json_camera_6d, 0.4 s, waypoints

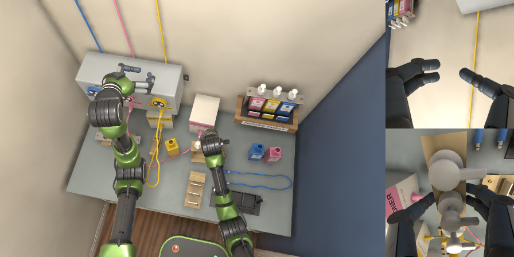R 81 91 1293, 0 38 93, -8 92 -38, 44, tips 0 -30 145, 12 31 146, -12 31 146. L -155 -183 868, 57 -45 69, -77 -59 25, 29, tips 0 23 129, 12 -22 130, -12 -23 130. Base. Camera 2173, -1 -38 -93
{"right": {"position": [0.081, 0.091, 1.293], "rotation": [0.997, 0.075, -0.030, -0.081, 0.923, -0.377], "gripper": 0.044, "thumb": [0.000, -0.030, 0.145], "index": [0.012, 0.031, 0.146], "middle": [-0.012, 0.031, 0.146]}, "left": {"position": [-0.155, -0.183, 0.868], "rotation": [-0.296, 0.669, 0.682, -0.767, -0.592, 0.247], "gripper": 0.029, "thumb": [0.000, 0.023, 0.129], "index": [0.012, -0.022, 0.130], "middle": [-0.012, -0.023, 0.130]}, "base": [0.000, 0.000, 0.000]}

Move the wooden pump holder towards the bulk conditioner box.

{"right": {"position": [0.080, 0.091, 1.293], "rotation": [0.997, 0.075, -0.030, -0.081, 0.924, -0.375], "gripper": 0.059, "thumb": [0.000, -0.039, 0.145], "index": [0.012, 0.040, 0.147], "middle": [-0.012, 0.040, 0.146]}, "left": {"position": [-0.156, -0.182, 0.867], "rotation": [-0.295, 0.669, 0.682, -0.767, -0.591, 0.248], "gripper": 0.029, "thumb": [0.000, 0.024, 0.129], "index": [0.012, -0.023, 0.130], "middle": [-0.012, -0.022, 0.130]}, "base": [0.000, 0.000, 0.000]}
